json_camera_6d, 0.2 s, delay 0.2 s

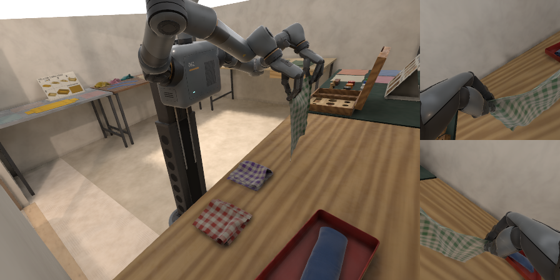R 297 -166 765, 16 83 53, 79 21 -57, 0, tips 17 42 123, 24 53 126, 6 48 125, -13 48 121. L 449 -266 932, 3 92 39, -79 -21 57, 0, tips 15 -42 124, 24 -52 125, 6 -52 125, -13 -48 121. Base. Camera 1379, -11 -88 -47
{"right": {"position": [0.297, -0.166, 0.765], "rotation": [0.592, -0.511, 0.623, 0.790, 0.215, -0.575], "gripper": 0.000, "thumb": [0.017, 0.042, 0.123], "index": [0.024, 0.053, 0.126], "middle": [0.006, 0.048, 0.125], "ring": [-0.013, 0.048, 0.121]}, "left": {"position": [0.449, -0.266, 0.932], "rotation": [-0.606, 0.326, -0.725, -0.794, -0.209, 0.570], "gripper": 0.000, "thumb": [0.015, -0.042, 0.124], "index": [0.024, -0.052, 0.125], "middle": [0.006, -0.052, 0.125], "ring": [-0.013, -0.048, 0.121]}, "base": [0.000, 0.000, 0.000]}

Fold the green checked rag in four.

{"right": {"position": [0.297, -0.165, 0.767], "rotation": [0.587, -0.512, 0.627, 0.794, 0.214, -0.568], "gripper": 0.000, "thumb": [0.020, 0.068, 0.112], "index": [0.023, 0.034, 0.117], "middle": [0.006, 0.039, 0.120], "ring": [-0.013, 0.048, 0.121]}, "left": {"position": [0.448, -0.271, 0.932], "rotation": [-0.606, 0.346, -0.716, -0.794, -0.210, 0.570], "gripper": 0.000, "thumb": [0.020, -0.070, 0.111], "index": [0.022, -0.034, 0.117], "middle": [0.006, -0.043, 0.120], "ring": [-0.013, -0.048, 0.121]}, "base": [0.000, 0.000, 0.000]}
